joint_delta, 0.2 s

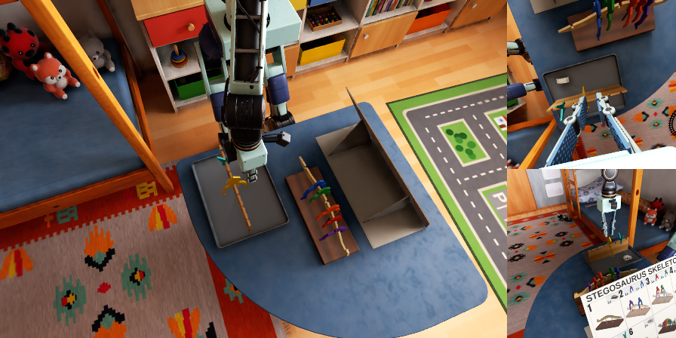R joints 14 34 -8 97 6 50 66, 520 -174 208, 1 0 -100, 100 0 1, 22. Torso joints 329. Base. Camera 824 -275 949, -38 15 -91, 35 94 0

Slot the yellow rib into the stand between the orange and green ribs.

R534500496527502476460500
